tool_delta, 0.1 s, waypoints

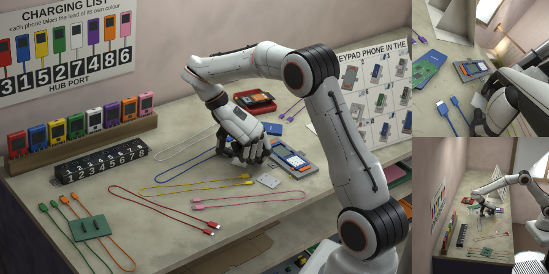R 194 1140 1547, 1 100 -2, 93 -2 -35, 27, tips 24 33 154, 23 100 156, 9 62 105, -14 57 94, -30 56 85. Camera 1139, 5 57 82, 100 -8 0

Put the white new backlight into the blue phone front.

R500500500500500500490t501507500i500492500m500500500r500500499l500500500
